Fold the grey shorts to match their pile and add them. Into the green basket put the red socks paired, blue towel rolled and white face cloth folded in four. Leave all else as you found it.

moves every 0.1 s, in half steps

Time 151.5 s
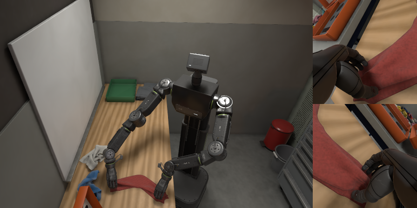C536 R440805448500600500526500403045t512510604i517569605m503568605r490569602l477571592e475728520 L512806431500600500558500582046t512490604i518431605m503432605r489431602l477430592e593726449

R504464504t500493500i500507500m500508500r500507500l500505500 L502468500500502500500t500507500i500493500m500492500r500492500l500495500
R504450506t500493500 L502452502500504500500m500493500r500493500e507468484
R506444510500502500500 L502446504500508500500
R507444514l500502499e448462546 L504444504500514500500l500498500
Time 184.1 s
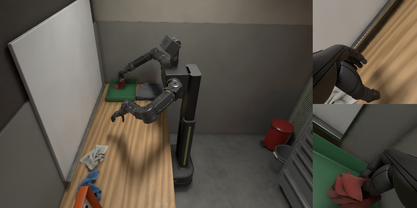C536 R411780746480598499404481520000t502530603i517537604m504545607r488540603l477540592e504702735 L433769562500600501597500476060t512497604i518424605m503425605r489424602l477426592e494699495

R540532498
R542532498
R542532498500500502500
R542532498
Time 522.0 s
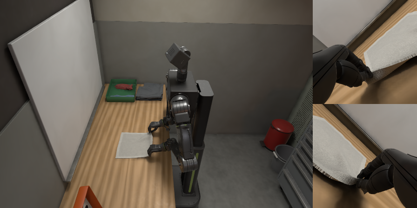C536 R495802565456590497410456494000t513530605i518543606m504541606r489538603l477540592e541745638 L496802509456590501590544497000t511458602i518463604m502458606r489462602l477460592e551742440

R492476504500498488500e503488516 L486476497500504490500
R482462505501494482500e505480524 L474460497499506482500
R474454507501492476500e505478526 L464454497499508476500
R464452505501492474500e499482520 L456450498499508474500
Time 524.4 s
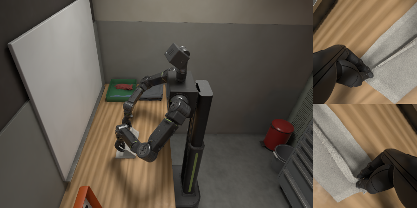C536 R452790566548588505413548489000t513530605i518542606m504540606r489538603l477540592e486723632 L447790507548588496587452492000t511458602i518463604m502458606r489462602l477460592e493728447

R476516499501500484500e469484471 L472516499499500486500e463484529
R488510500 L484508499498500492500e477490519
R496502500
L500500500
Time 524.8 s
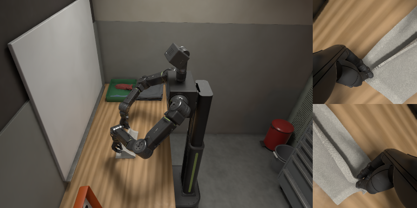C536 R449792565554584506417554489000t513530605i518542606m504540606r489538603l477540592e482721628 L444792507554584495584446492000t511458602i518463604m502458606r489462602l477460592e488726451

hold
hold
hold
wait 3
R504500502502500500500 L504496500
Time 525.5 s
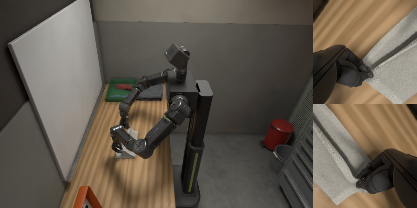C536 R449792565554584506417554489000t513530605i518542606m504540606r489538603l477540592e482721628 L444792507554584495584446492000t511458602i518463604m502458606r489462602l477460592e488726451

hold
hold
hold
R496502500500500498500 L496504498500498498500
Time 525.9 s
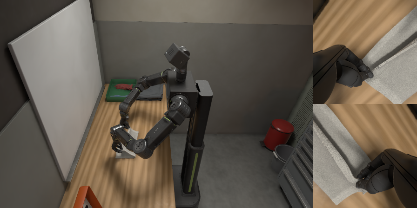C536 R449792566554584506417554490000t513530605i518542606m504540606r489538603l477540592e482721628 L444792507554584495584446492000t511458602i518463604m502458606r489462602l477460592e488726451

R490506500500502496500e487492485 L490508498500498496500e485492513
R480512499500502494500e481490477 L482514499500498492500e477490521
R474516499500502492500e477490471 L476518499498500492500e473488529
R472520499500500490500 L474522499498498490500e473492535
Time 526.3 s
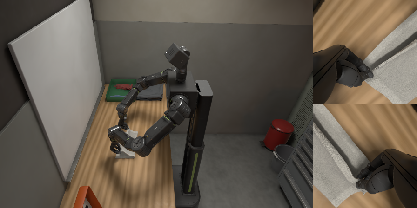C536 R445795565557582506419558491000t513530605i518542606m504540606r489538603l477540592e480720625 L441794507558582495581442493000t511458601i518463604m502458606r489462602l477460592e485725453

R472520499500502490500 L474524499498498490500e475494537
R476524499502502490500 L476524499500498490500e474494539
R478524499502502492500 L478524499498498492500e476496541
R480526499502502492500 L478524499498498492500
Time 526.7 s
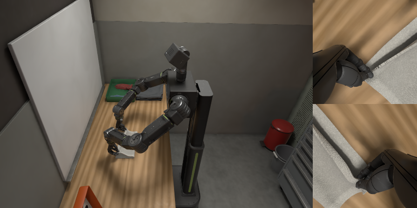C536 R441799565562578506422563492000t513529605i518542606m504540606r489538603l477540592e478721619 L436799507562578496578437495000t511458601i518463604m502458606r489462602l477460592e481724459

R480526499500502492500 L478526499498498492500
R482526499500502494500 L482526499500498492500
R484524499500502494500 L484524499500498494500
R490520500 L490520500500498496500
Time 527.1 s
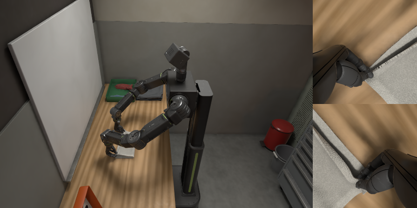C536 R438803565566575506425566493000t513529605i518542606m504540606r489538603l477540592e476723613 L433803507566575497575434496000t511458601i518463604m502458606r489462602l477460592e479725467

R494514500500502496500 L494516500
R498508502
hold
hold
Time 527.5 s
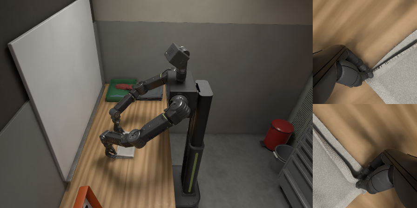C536 R437805565567574505426567494000t513529605i518542606m504540606r489538603l477540592e476724610 L432805507567574497574433496000t511458601i518463604m502458606r489462602l477460592e479725470

hold
Rt506541476m501487492 Lt506472481i496519489
Rt504532484i498484492m500493495r500504500l499504500 Lt505481489i498511494m502507495r500496500l499496500
Rt501512495i499501499m500506499r500511500l499509501 Lt502501499i500496500m501495498r499489500l498490501
Rt500496499i500509499m501509498r500513500l499514500 Lt501517503i500486501m501488499r500487500l500485500
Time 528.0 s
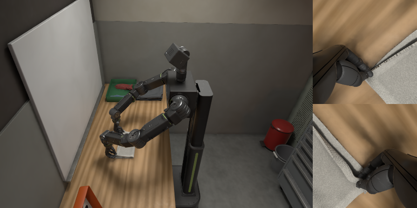C536 R437805565567574505426567494002t513531604i518546606m502544606r489545603l476546592e476724610 L432805507567574497574433496000t512456600i518459604m503456605r489455602l475454592e479725470

Rt500493500i500512500m502513500 Lt501521504i500489501m500488500r500491500l501487500
Rt500491500i500511499m501511499r500508500l500506499 Lt501526505i500487501m500487500r501492500l501493499
Rt500495500i500506500m500506500l501505500 Lt501518503i499491501m500493500l501497500
Rt500499500i500501500l501503500 Lt500504500i499493500r500497500
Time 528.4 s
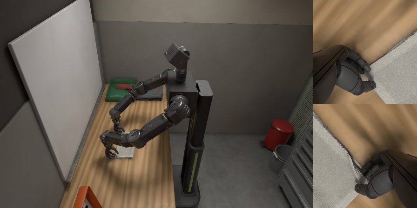C536 R437805565567574505426567494020t513523604i518556605m503556605r489555603l477556592e476724610 L432805507567574497574433496024t513481605i518446605m503442605r490445602l477444592e479725469

Ri500498500 Lt500497500m501499500l500499500
hold
Ri500499500 Lm501502500
Li500498501m500503500
Lm500504500
Lm500504499
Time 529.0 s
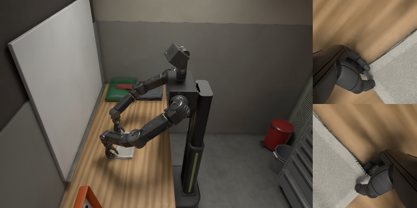C536 R437805565567574505426567494019t513524604i518555605m503555605r489555603l477557592e476724610 L432805507567574497574433496020t513476605i517444605m504443606r489445602l477443592e479725469

Li500499501m500504499
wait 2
Li500499500m500502500
hold
Li500499500
hold
R498498500500500502500 L498496500
R492494500500500504500 L492494500500500502500
R484490499500500506500 L486490501500500504500i500500499
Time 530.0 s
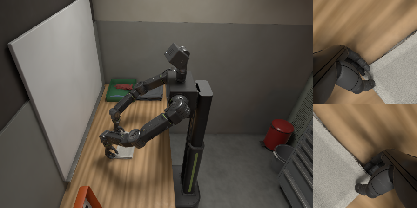C536 R436805565566575505426567494019t513524604i518555605m503555605r489555603l477557592e476724610 L431805507567575497574433496019t513477605i517445606m503446605r489445602l477443592e478725470

R480488499500498506500 L484488501500500506500
R480488499500498506500 L482488499500500506500
R480488499500498506500 L482488499500500506500m500499500
R484490499500500506500 L486490499
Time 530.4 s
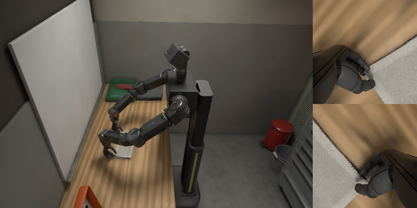C536 R433803565564577506424564493019t513524604i518555605m503555605r489555603l477557592e475723609 L428803507564577497576436496018t513477605i518445605m503446605r489445602l477443592e477724471

L492492500500500504500i500500501
R498496500
hold
hold
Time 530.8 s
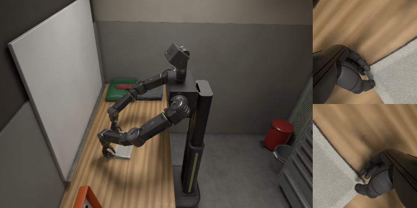C536 R431802565563578505422563493019t513524604i518555605m503555605r489555603l477557592e475722609 L427802507563578497577437496019t513477605i518445606m503446605r489445602l477443592e477724471

Lm499499500
hold
R502490500500500504500t500494500i500507500m500506500r500506500l500507500 L500490500500500504500t500505500i500495500m500493500r500495500l500495500
R500476500500500512500t500492500i500508500m500507500r500508500l500508500 L498478502500500510500i500493500r500494500l500494500
R496462502499500520500 L496462500501500520500i500495500
R496450502499500530500 L498450500501500530500t500502500i500497499m500499500
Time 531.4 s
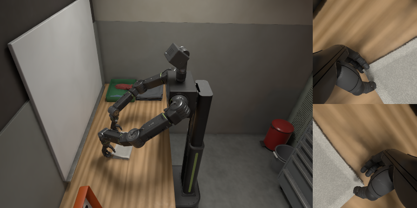C536 R430800565558581505419559493032t512517604i518562605m503562605r489562603l477564592e475721613 L426800507559581496580441496029t513481605i518439606m503439605r489440602l477438592e478723467

R498448502497496532500e506472556 L502444496503500534500
R504456504495486530500 L508444492503500532500
R510468506493476526500 L515450485503500526500e519478435
R514476511491468522500 L521456473501500524500
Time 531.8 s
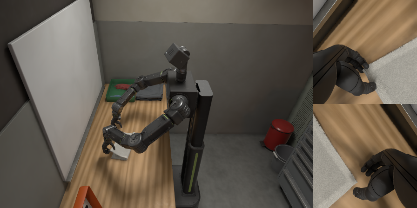C536 R430792566543590506411543486034t512516604i518563605m503562605r489563603l477564592e477717622 L426791506543590497590457495031t513482605i518438605m503439605r489439602l477437592e481720455

R518478513491466522500 L528458461501500522500i500500501
R521480517491466520500 L532460451501500522500
R525484517491466520500 L538462443503500520500
R527486517491466520500 L540466440503500520500i500501500
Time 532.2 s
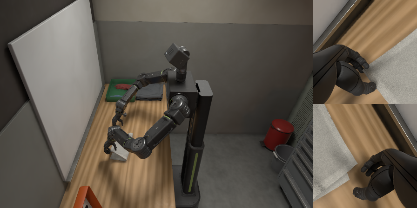C536 R432789568530595509411531466034t512516604i518563605m503562605r489563603l477564592e481715631 L430785498530595498595470495031t513482605i518438606m503439605r489439602l477437592e488716442

R527490515491466522500 L542470440501500520500
R528492513491466522500 L540474444501500522500
R526494511491464520500 L540476450501500520500
R524496507491464516500 L538478455501500516500i500501500
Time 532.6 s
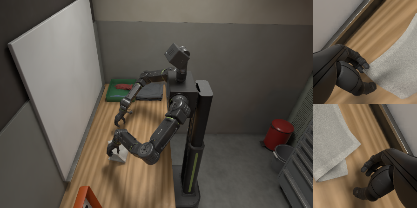C536 R436788570515598509417518447034t512516604i518563605m503562605r489563603l477565592e486714639 L436780489518598499598482495030t513482605i518439606m503439605r489439602l477437592e498713430

R522498505492462512500 L536480459500498512500
R520500503492462508500e505482516 L533482463500498508500
R520500503492460506500 L531482465500496506500
R520500503492460504500 L531482465500496506500i499501499
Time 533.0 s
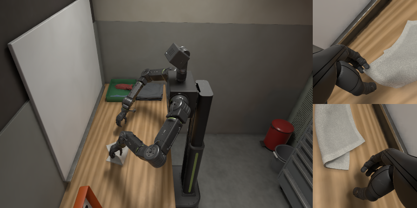C536 R439788571508599507430510429034t512516604i518563605m503562605r489563603l477565592e488712643 L442777482512599499599488496030t513482605i518440606m503439605r489439602l477437592e506710424

R522502501492460504500 L531484465500496506500
R520502501492460504500 L533484467500498506500
R520504501492460504500 L533484469500498506500
R520504503492462504500 L533486469500498506500
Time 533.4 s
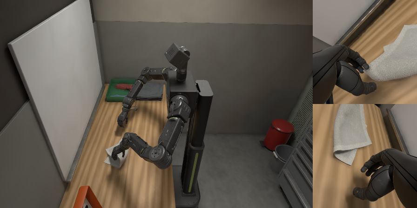C536 R442788571504600504449505414034t512516604i518563605m503562605r489563603l477565592e488709644 L447774476508600499600492498030t513482605i517440605m503440605r489439602l477437592e512706419

R520506503492462504500 L533488471500496506500i500499500m501500500
R520506503492460504500 L533488471500496506500i500499501
R522508501492460504500 L535490473
R522510501492460504500 L535490473500498506500
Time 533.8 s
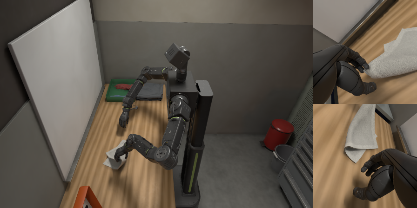C536 R445790571502600500469500405034t512516604i518563605m503562605r489563603l477565592e488708645 L452772471504600499600496500030t513482605i517439605m504439605r489439602l477437592e519702416

R520510501490462506500 L533492475502498506500
R518512501492464506500 L531494479502498506500i501500500
R516512501492468504500 L527496483
R514510501494474502500 L522498489500498502500
